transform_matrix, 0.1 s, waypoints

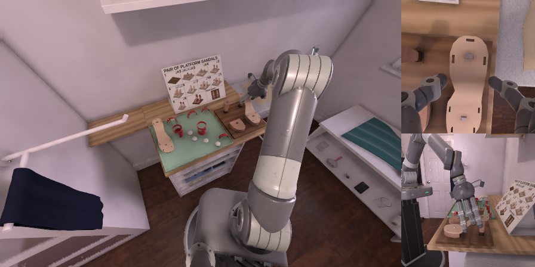R 769 -32 115, 29 18 -94, 58 -82 3, 67, tips 0 -46 176, 30 120 162, 0 44 178, -30 118 162. Camera 11 167 757, 56 9 -82, 15 -99 0
matrix: 0.762 0.577 0.295 0.769 0.549 -0.817 0.178 -0.032 0.343 0.027 -0.939 0.115; gripper: 0.067; thumb: 0.000 -0.046 0.176; index: 0.030 0.120 0.162; middle: 0.000 0.044 0.178; ring: -0.030 0.118 0.162

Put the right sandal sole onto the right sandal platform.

matrix: 0.761 0.582 0.288 0.767 0.554 -0.813 0.178 -0.029 0.338 0.024 -0.941 0.133; gripper: 0.059; thumb: 0.000 -0.043 0.176; index: 0.030 0.124 0.158; middle: 0.000 0.040 0.178; ring: -0.030 0.124 0.158
